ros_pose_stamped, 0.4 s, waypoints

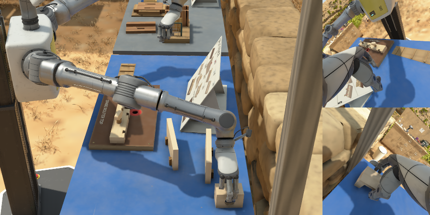R 679 -713 840, 0 0 -100, -20 -98 0, 71, tips 11 7 134, 25 94 135, 7 95 135, -11 43 71. L 663 239 973, 0 0 -100, 70 71 0, 19, tips 16 -25 122, 17 -76 124, 7 -47 80, -11 -44 71. Camera 227 -1806 1923, 16 82 -54, 98 -20 -1
right_pose: {position: {x: 0.6786, y: -0.7126, z: 0.8403}, orientation: {x: -0.995, y: 0.098, z: 0.000, w: 0.000}}
right_gripper: {position: 0.0711}
right_thumb: {thumb_x: 0.0115, thumb_y: 0.0072, thumb_z: 0.1338}
right_index: {index_x: 0.0255, index_y: 0.0942, index_z: 0.1351}
right_middle: {middle_x: 0.0071, middle_y: 0.0946, middle_z: 0.1352}
right_ring: {ring_x: -0.0107, ring_y: 0.0433, ring_z: 0.0710}
left_pose: {position: {x: 0.6629, y: 0.2394, z: 0.9731}, orientation: {x: -0.381, y: -0.924, z: 0.001, w: 0.002}}
left_gripper: {position: 0.0195}
left_thumb: {thumb_x: 0.0156, thumb_y: -0.0255, thumb_z: 0.1222}
left_index: {index_x: 0.0174, index_y: -0.0756, index_z: 0.1236}
left_middle: {middle_x: 0.0069, middle_y: -0.0468, middle_z: 0.0799}
left_ring: {ring_x: -0.0109, ring_y: -0.0438, ring_z: 0.0708}

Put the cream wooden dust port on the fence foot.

right_pose: {position: {x: 0.6782, y: -0.7106, z: 0.8405}, orientation: {x: -0.995, y: 0.098, z: -0.001, w: 0.000}}
right_gripper: {position: 0.0712}
right_thumb: {thumb_x: 0.0111, thumb_y: 0.0069, thumb_z: 0.1338}
right_index: {index_x: 0.0255, index_y: 0.0944, index_z: 0.1351}
right_middle: {middle_x: 0.0072, middle_y: 0.0947, middle_z: 0.1352}
right_ring: {ring_x: -0.0107, ring_y: 0.0434, ring_z: 0.0704}
left_pose: {position: {x: 0.6629, y: 0.2402, z: 0.9730}, orientation: {x: -0.383, y: -0.924, z: -0.001, w: 0.007}}
left_gripper: {position: 0.0205}
left_thumb: {thumb_x: 0.0158, thumb_y: -0.0256, thumb_z: 0.1220}
left_index: {index_x: 0.0173, index_y: -0.0759, index_z: 0.1235}
left_middle: {middle_x: 0.0069, middle_y: -0.0472, middle_z: 0.0795}
left_ring: {ring_x: -0.0108, ring_y: -0.0438, ring_z: 0.0709}
